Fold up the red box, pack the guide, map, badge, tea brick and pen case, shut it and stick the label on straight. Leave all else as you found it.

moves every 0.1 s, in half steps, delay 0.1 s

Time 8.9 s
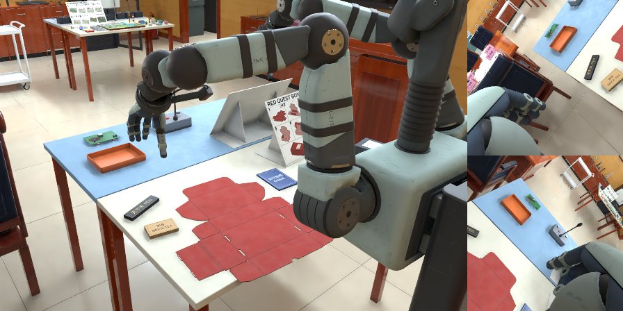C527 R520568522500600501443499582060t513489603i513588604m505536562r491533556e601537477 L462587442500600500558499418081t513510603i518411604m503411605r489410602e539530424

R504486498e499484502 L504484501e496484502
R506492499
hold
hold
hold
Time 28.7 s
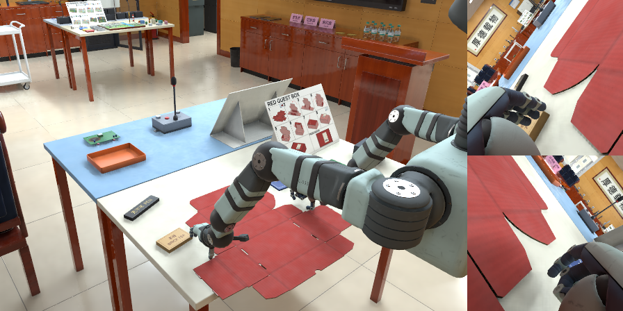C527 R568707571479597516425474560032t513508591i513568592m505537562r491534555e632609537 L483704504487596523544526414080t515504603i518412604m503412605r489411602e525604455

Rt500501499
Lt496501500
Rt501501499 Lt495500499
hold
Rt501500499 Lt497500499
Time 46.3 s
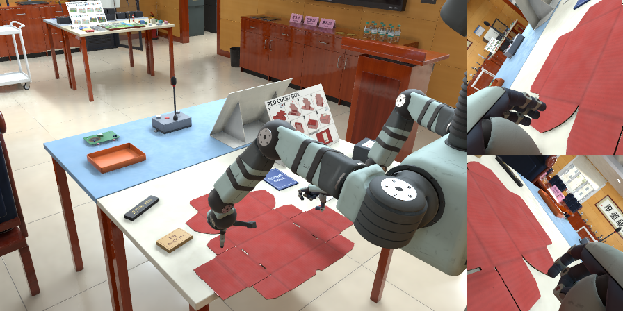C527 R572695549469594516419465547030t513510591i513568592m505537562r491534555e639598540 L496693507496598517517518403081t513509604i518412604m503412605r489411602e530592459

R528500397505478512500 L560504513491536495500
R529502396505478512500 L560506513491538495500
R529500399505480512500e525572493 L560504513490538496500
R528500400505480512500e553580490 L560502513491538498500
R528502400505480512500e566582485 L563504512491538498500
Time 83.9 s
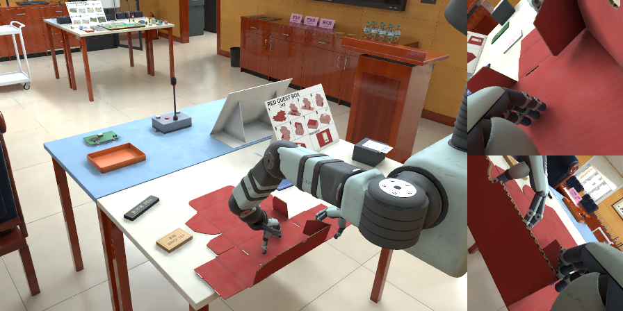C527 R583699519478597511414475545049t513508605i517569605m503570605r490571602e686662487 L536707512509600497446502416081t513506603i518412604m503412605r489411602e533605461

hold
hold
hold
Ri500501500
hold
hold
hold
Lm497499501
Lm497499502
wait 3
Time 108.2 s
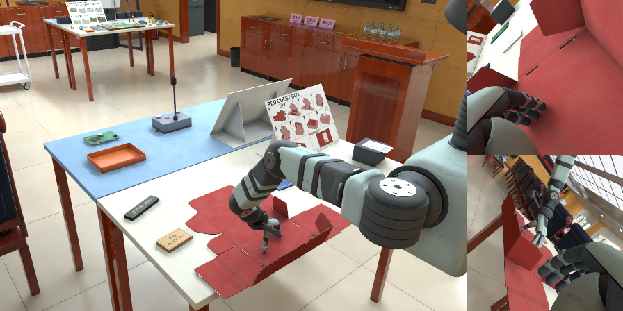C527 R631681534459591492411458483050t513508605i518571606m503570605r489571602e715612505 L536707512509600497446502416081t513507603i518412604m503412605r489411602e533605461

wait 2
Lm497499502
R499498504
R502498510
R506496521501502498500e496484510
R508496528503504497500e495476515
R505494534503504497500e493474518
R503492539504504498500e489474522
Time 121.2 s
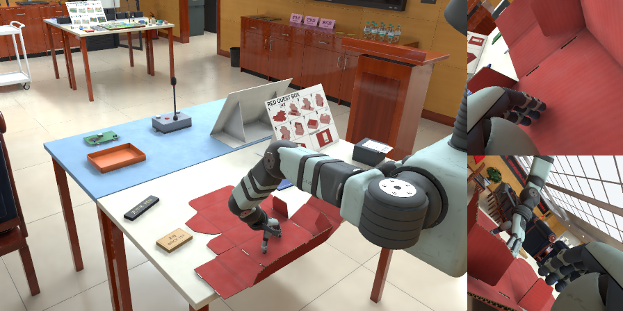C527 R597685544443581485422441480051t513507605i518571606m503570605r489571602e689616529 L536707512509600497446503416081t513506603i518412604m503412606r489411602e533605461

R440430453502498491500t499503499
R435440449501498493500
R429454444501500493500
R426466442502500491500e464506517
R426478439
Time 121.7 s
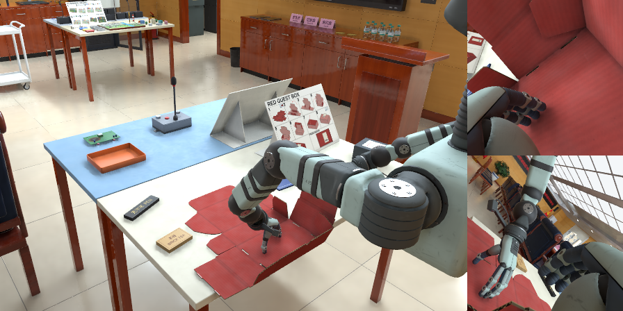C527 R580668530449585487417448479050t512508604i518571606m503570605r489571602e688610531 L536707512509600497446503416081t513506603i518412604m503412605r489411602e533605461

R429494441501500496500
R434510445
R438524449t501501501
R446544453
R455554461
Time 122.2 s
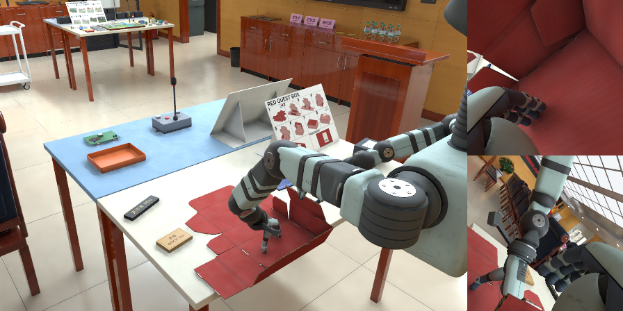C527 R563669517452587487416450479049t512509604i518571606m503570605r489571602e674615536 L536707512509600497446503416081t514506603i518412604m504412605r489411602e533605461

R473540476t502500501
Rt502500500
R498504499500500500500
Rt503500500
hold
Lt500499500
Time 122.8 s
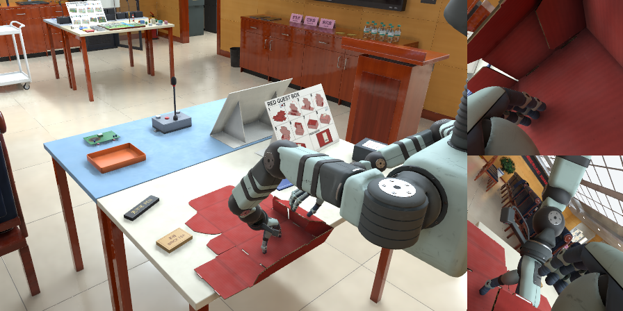C527 R558675513452587488416450478049t512509605i518571606m503570605r489571602e666620537 L536707512509600497446503416081t514506603i518412604m504412605r489411602e533605461

Lm496499500
Rt503499500
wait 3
Rt503498500
hold
Lm496500502
hold
Rt501499500
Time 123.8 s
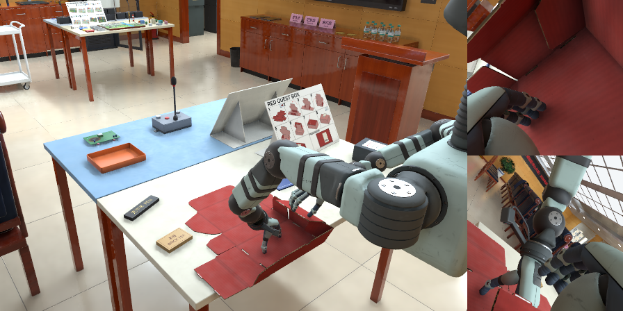C527 R558675513452587488416450478050t513508604i518571606m503570605r489571602e666620536 L536707512509600497446502416081t513505602i518412604m503411605r489411602e533605461

hold
hold
hold
Rt501498500
hold
hold
hold
Lm497501501
Rt500499500
hold
Lm497501502
hold
hold
hold
hold
Rt500498500
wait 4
Lt499500500
hold
hold
Rt499499501
Lm497500501
hold
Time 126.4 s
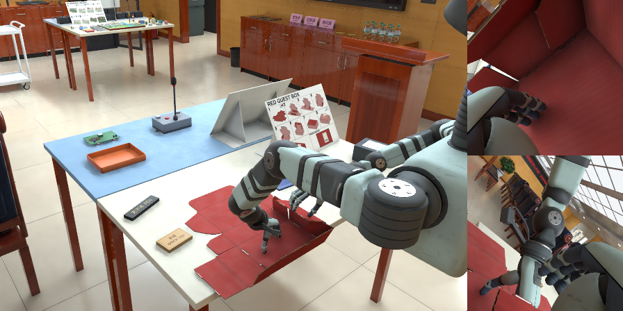C527 R558675512452587488416450479050t513508604i518571606m503570605r489571602e666620537 L536707512509600497446503416081t513506602i518412604m503412605r489411602e533605461

hold
hold
Rt499498499
hold
hold
Lm497500501
hold
hold
hold
hold
hold
Lt500499500
hold
hold
hold
hold
Rt500499500
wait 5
Rt499500500
hold
hold
Rt499500500
Rt500499500
Rt501500500
Rt501500500
Rt500501500
Rt499500500 Lm498501501
Rt499500500
hold
hold
hold
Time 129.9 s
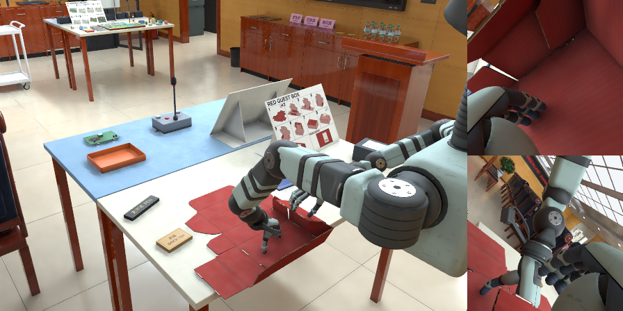C527 R558675512452587487416450479050t513508605i518571606m503570605r489571602e666620537 L536707512509600497446502416081t513505602i518412604m504412605r489411602e533605461

Lm497501502
Rt500500501
hold
hold
Rt500500499
Rt500500499
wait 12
Rt500500501
hold
hold
hold
hold
hold
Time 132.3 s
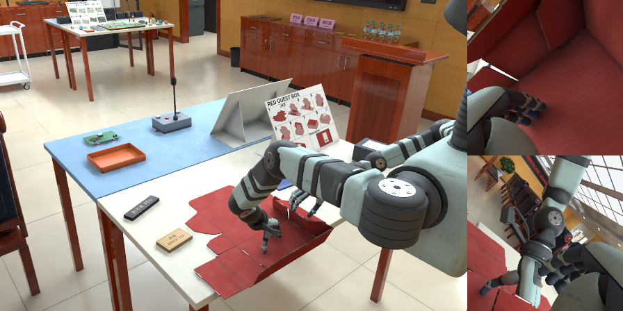C527 R558675512452587487416450479050t513508605i518571606m503570605r489571602e666620537 L536707512509600497446503416081t513505602i518412604m504412605r489411602e533605461

hold
R517468517t500495499i500504499m500505500r500505500e527484499 L500490494t499490504i500506501m499503501r500503500
R537438534t500490499i500507500m500508500r500508500e554464499 L497462492t499489503i500510501m499506500r500506500
R553424546t500485499i500510500m500511500r500510500 L492430488t499492502i500512501m501510500r500509500
R560430544t500483498i500508501m500512500r500509500 L488412477t500495499i500511500m501510499r500511500
R550450537501498496500i500507500m500511500r500510500 L483404467500502500500t500500499i500504500m501510500r500511500
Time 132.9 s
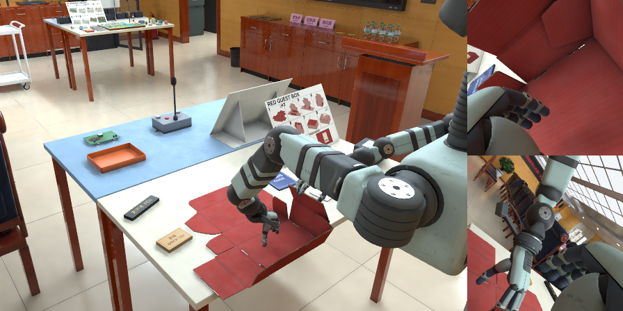C527 R566664520452587488416450479070t512497604i518580606m503579605r489580602e675614536 L534698510508600495446500416062t513496605i518423606m503419606r489418602e534597462

R529474530502496489500t500496499i500507499 L476408461t500499500i500504500m500505500r500505500
R497508519503494479500t500501501r500505500 L468428448503496500500t500497500i500503500m500505500r500505500
R472536508502492470500 L464452435507490498500t500494500m500501500
R459552499504490464500 L466474417511486499500t501480498i500510499m500505499
R456556496506490463500 L462488404513482500500t500501500i500501500m500502500
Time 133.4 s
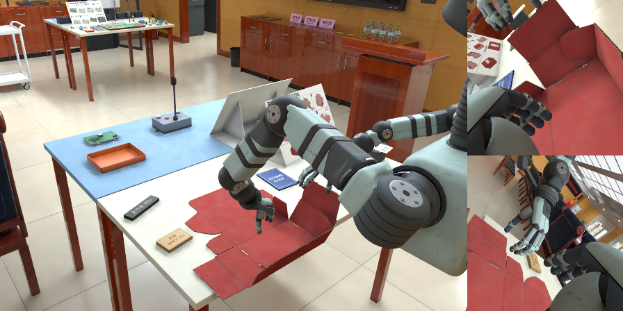C527 R569664526468594487410465474081t512490603i518588605m503588605r489589602e676607537 L527679498509600499450503414051t513491605i518429605m503427605r490428602e532577458

R456554496506490466500 L463496399513482500500t500503500i500499500
R457556495506490466500e391508504 L463498396516480500500
R458558493506492468500e389508497 L463498399516480500500t500504500
R457564489504494474500e397514488 L464498398514482502500i500499500
R456572483503496484500e411528481 L471500399513484500500
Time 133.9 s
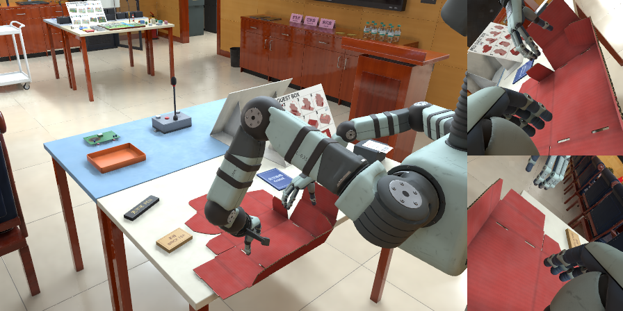C527 R558679526499599489406495465081t512490603i518588605m503588605r489589602e649608540 L517678473507599513465515408049t513491605i518430605m503429605r490429602e519574445

R460582476501498493500 L483502398511486499500e439514408
R471582478 L504508400508492499500e442514392
R482574484 L526516409508498499500e453524401
R492564491502500501500 L536536428510500498500e460550418
R500554497 L536558449510500498500e465574425
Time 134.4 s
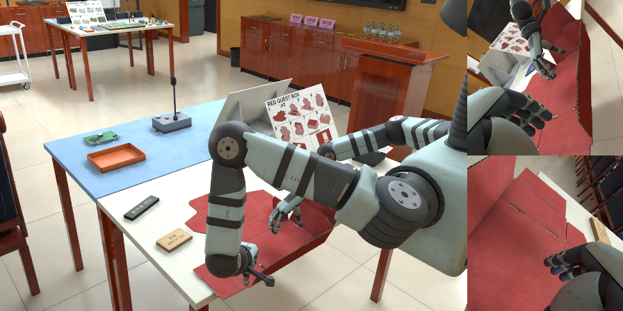C527 R550700521504599490407500464081t512490603i518588605m503588605r489589602e632617535 L517681448507597523473524407050t513492605i518430605m503429605r490429602e504578421

R502542501 L535576478511498496500e474598441
R502532501 L537586500514494496500
R506522500 L539580526517486496500
L540568545517480496500e507612480
L534548556518474497500e512594476
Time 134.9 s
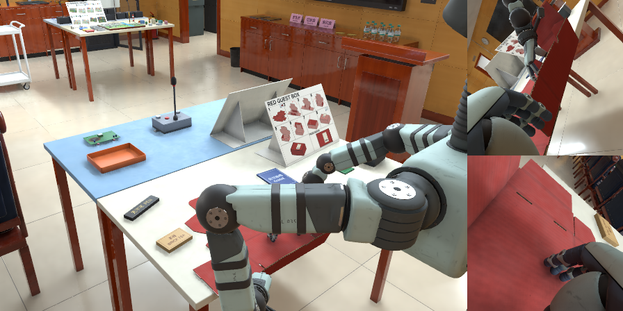C527 R549706521501599490407497464081t512490603i518588605m504587604r489589602e630623533 L527700447508593536480537409050t513492605i518430605m503429605r490429602e498603408

Rm498502501 L525528553517474499500e515576473
L514512533511482499500e510544482
Rt500501500m497503502
hold
L502498501
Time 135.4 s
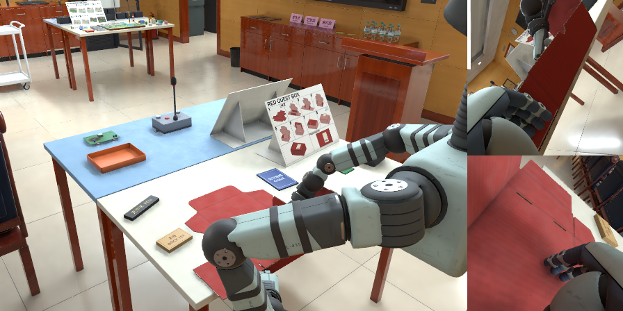C527 R549706521501599490407497464081t512490603i518588605m504587604r489589602e630623533 L531706456503589545494545411050t513492605i518430605m503429605r490429602e501619403

Rm497504502 L499500504500498500500
L490500521503490500500e502510494
Rm497505501 L480500536506482500500
Rm497505501 L472494539503482500500
L469488539497488500500
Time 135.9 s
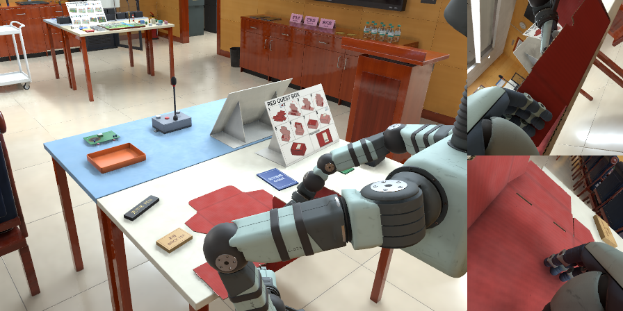C527 R549706521500599490407496464081t512491603i518588605m504587605r489589602e630623533 L528706461499588548501548412050t513492605i518430605m503429605r490429602e501621402

Rm497505501 L472482545491488498500
Rt501499499 L482482545487488497500
Rt500498498m497506500 L496482547484486497500
Rt500497499m496506500 L510484546481484497500
Rt500500501 L525488545480482496500
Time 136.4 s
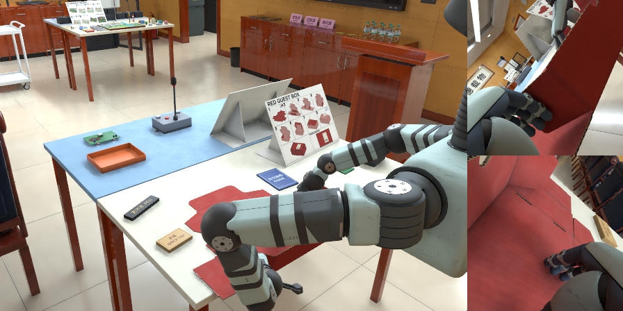C527 R549706521500599490407496463081t513490602i518588605m504587605r489589602e630623533 L524702471495592538512539409049t513492605i518431605m503430605r490429602e500614408

L537492540480480496500
Rt500502501m496506500 L545494531480480496500i500498500
L550496525478480494500e510488546
Rm496506501 L551498523480482493500e510488538
L547500522482486493500i501498500
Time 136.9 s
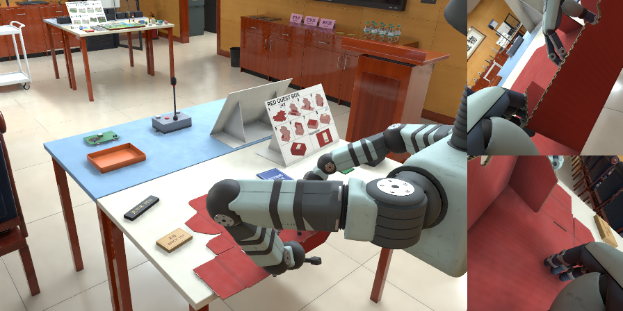C527 R549706521500599489407496463081t513490603i518588605m504588605r489589602e630623533 L533700479493597522528523407050t513492605i517430605m503429605r490429602e502608420

Rt500502501 L528500514488492495500
hold
Rm496506500 L500500497
Li500501500
hold
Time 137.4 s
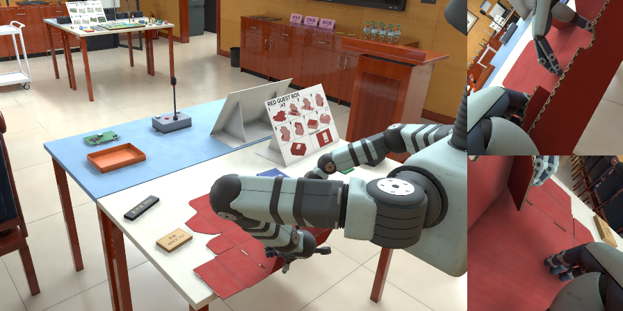C527 R549706521500599489407496463081t513491604i518588605m504588606r489589602e630623533 L540699481495599513535514408051t513492605i518428605m503429605r490429602e503608424

hold
Li500502500
L494502498
Rm496506499 L471496485506510502500e489490472
L443488472512520505500
L435472462515528505500i500502500
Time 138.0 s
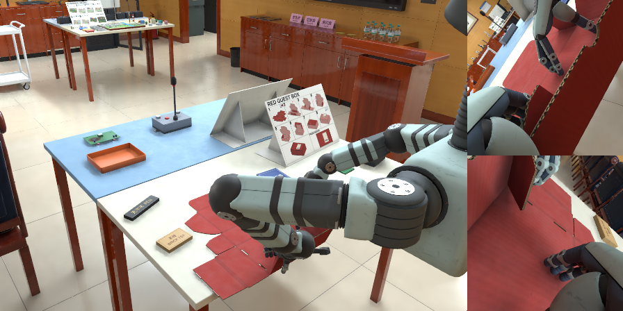C527 R549706521500599489407496463081t513491604i518588605m504588605r489589602e630623533 L538699481495599514533515407051t513492605i518429605m503429605r490429602e502607423

Rt499501500m495506500 L446458461510532504500
L463446466502534501500i501500500
Rm496506501 L478438470496534499500i500499500
L490436478493534499500
L497440485493532499500
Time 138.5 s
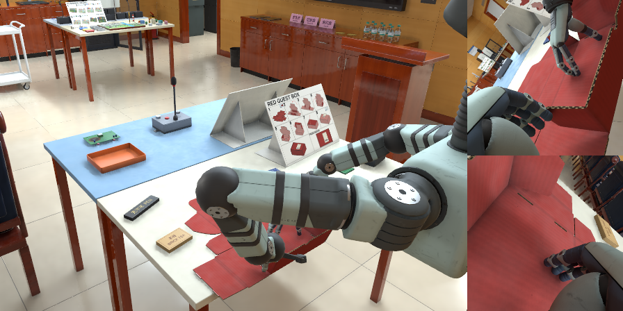C527 R549706521501599490407497463081t512490603i518588605m503589605r489589602e630623533 L526688472499598521505521402050t513492605i518430605m503429605r490429602e498591405

Rm497505501 L499462492494522500500
L500486497
Rt501502500
hold
Rm497505500
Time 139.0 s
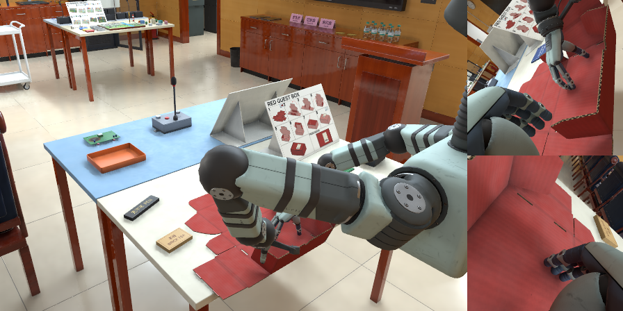C527 R549706521500599489407496463081t512491603i518588605m503589605r489589602e630623533 L526679469501598517490518402050t513492605i518429605m503429605r490429602e500581401

hold
Rm497505500 L499500502
L499502504
Rt500502500
Rt500503500
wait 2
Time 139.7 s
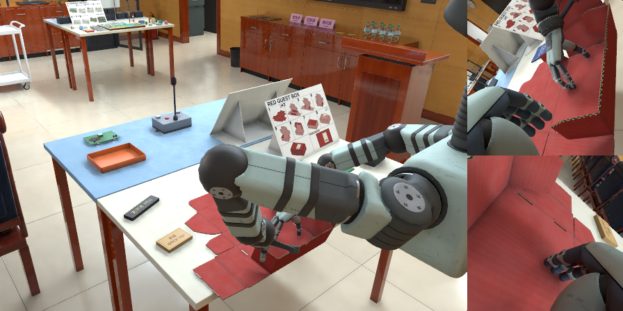C527 R549706521501599490407497463081t513493603i518588605m503589605r489589602e630623533 L526680470501598517490517402050t513492605i518429605m503429605r490429602e500581402

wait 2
Rm497504501
hold
Lt500502500i499497500m500505498r500501500
Lt500508501i498490501m500519490r500514495
Lt500515500i496486500m501529475r501530482
Lt500516498i496485498m502528464r502535463
Rm498504500 Lm502517470r502524461
hold
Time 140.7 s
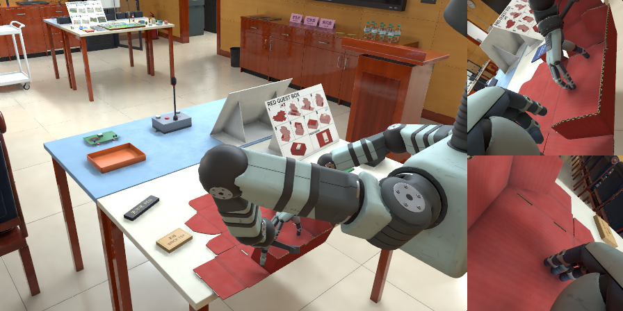C527 R549706521500599490407496463081t513494603i518588605m503588605r489589602e630623533 L526680470501598517490517402056t513505605i514415605m504457582r490457585e500581402

Lm500502494
Lm500500496r500500495
Lt500501500r500499497
hold
Lm500500499
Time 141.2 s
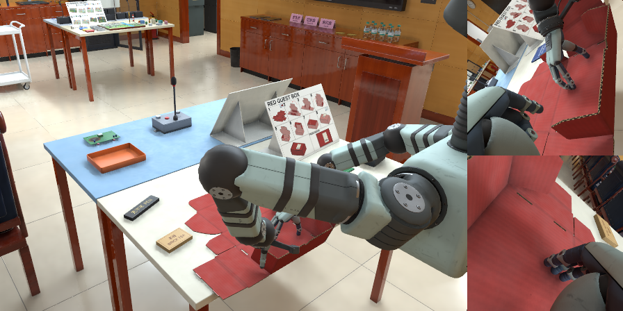C527 R549706521501599490407497464081t513494603i518588605m504588605r489589602e630623533 L526680470501598517490518402061t512511603i513411604m505463563r492466556e500581402

Rm497504501
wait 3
L469510526507502498500t500499500i500501500
L439518553515502497500t500496501i500504501
L421524567518502497500t500493501i500507501
R504516498 L421524567520500499500t500491499i500508496
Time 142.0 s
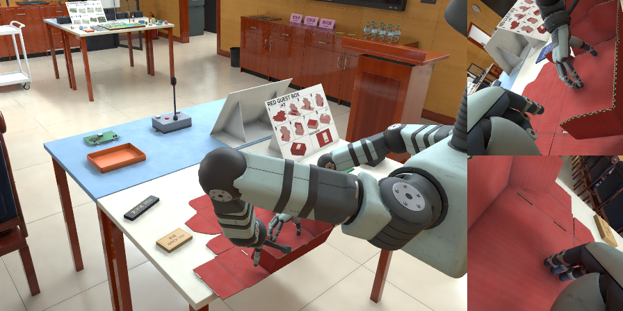C527 R549706521500599490407497464081t513494603i518588605m503589605r489589602e630623533 L522681474502598521490521403059t513510603i513413605m505464563r492466556e499584404

R505500497 L425524565520500499500t500490494i500508491
R506484487501500496500 L425522565520500499500t500489488i500506489
R507474458502500510500t500498501m498502500 L427522563518502500500t500490488i500505488
R512470431503498524500t500497501m501498500 L429520560518502500500t500496494i500502494
R518478421502498528500t500497500m502496499 L431518562520500499500t500497496i500504496
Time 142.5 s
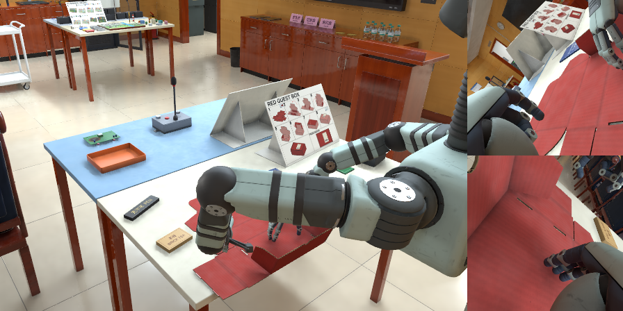C527 R549703518499600490407495463081t513494603i518588605m501592606r489589602e633622534 L500688494505592538490538408035t513493595i513428596m505464563r492466556e499598413

R515486431501498527500 L434520562520500499500t500494499i500505500m500500499r500500499
R508500457501500517500 L443526554516500500500t500498498i500502499
R503512484m501500500 L455532546513500500500t500494499i501506498m500500499
R501516498 L473538535t500502499i500499499m500500501e556614530
R503518500e498516490 L493550520504498501500m500500501r500500501e570612529
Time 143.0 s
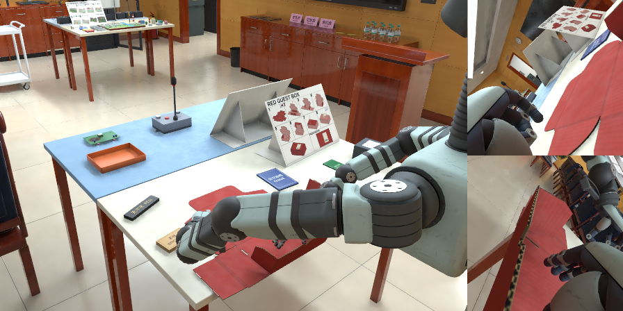C527 R551701505481598492410480462081t513491603i518588605m503588605r489589602e642626535 L484694510507586551489551415027t513488591i513433592m505463562r492466555e506622423

R504518498 L503550508t500503500e576596534
R504520498 L509548502500498503500e571572537
R503514500 L509530502
L515512507
R501506498 L518500513e493494499
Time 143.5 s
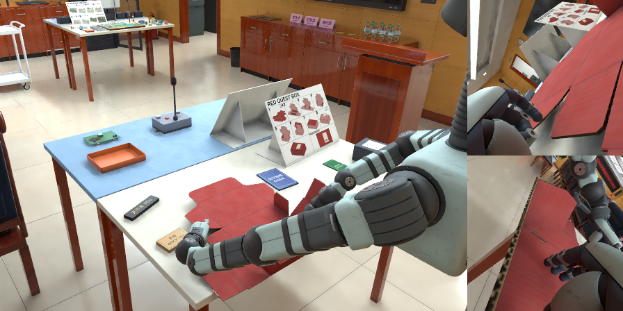C527 R551705505481598492410480462081t513491603i518588605m503588605r489589602e642629533 L484706513507585552490553416030t513490591i513432591m505463563r492466556e522643430

R501504498 L524500515501500498500e487490494
L524500515e488490495
L527500515e496494499
L522500511t502500500e500498503
Le503502503
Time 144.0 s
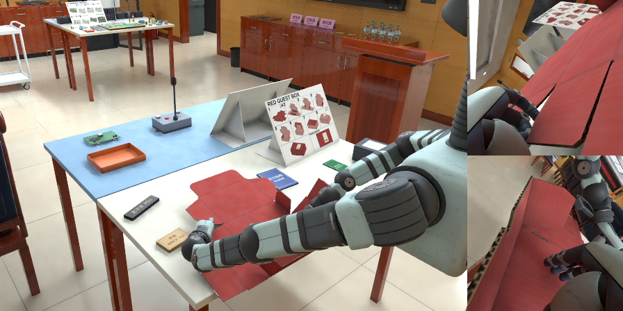C527 R551706504482598492409480462081t513490603i518588605m503588605r489589602e642629533 L487706516506585552490552415030t511490591i513432591m505464563r492466556e519640429

Rt499503500 Lt503500500
Rt498503500
Rt497502500
R500490500t497500500
R502474501t497498499
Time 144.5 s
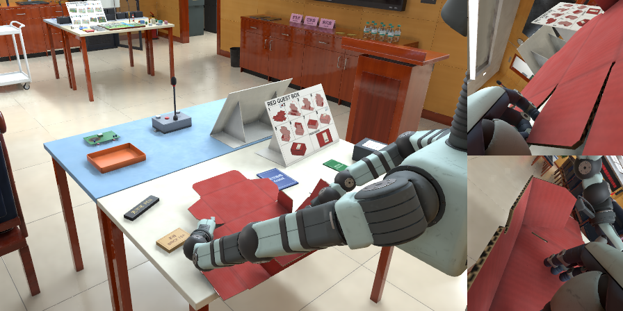C527 R551706504482598492409480462081t514488601i518588605m503588605r489589602e642629533 L488706517507585552490553416030t512490591i513432591m505464563r492466556e519640429

R495470512498500496500t497498499
R486478528499500486500t499499500 Lt503500499
R475494547498502477500t501502502
R468506562498502469500
R473514553498502472500t502503502
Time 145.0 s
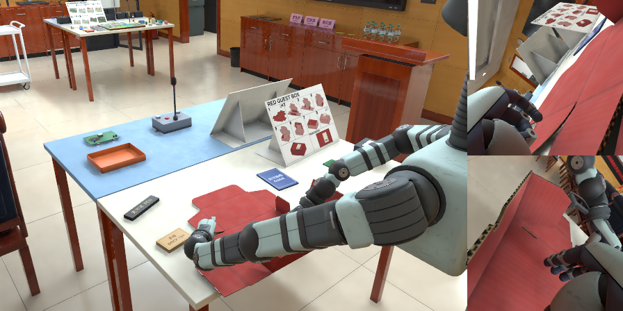C527 R549702510490599491408488463081t511488602i518588605m503588605r489589602e637624534 L489706517507585552490552416029t513490591i513432591m505463563r492466556e519640429

R485516529499502483500t501502501
R498524511 L514488499
R502526504 L523472501
R503522500 L526454507
L525450511t500501500
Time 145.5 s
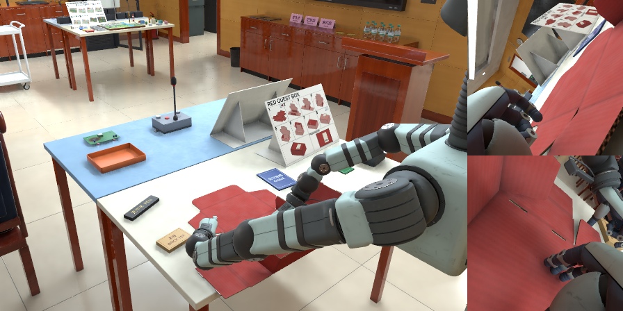C527 R545706518503599489407499464081t513491604i518588605m505587605r489589602e626622531 L490704518507585552490552415029t514489591i513432591m505463563r492466556e515636427

Rm498502501 L528456519
L533462526
Rm497502502 L538470530t499501500
L541480532
Rm497503502 L544490535
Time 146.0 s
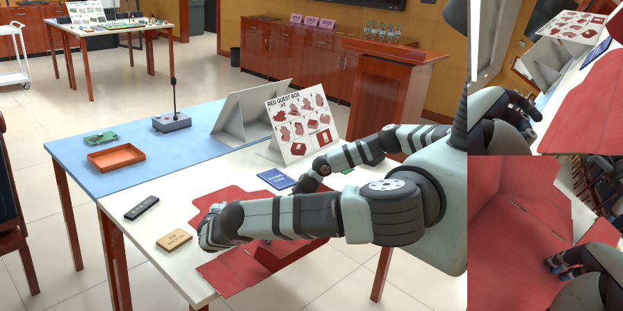C527 R544706518501599489407497464081t513491604i518588605m505587604r489589602e626623531 L498694523506585553490553416030t514491591i513432591m505463563r492466556e508623427

Rm497503502 L545500536
L544512535t500499499
Rm496504501 L541522532
Rm496504501 L536534529
L532540525
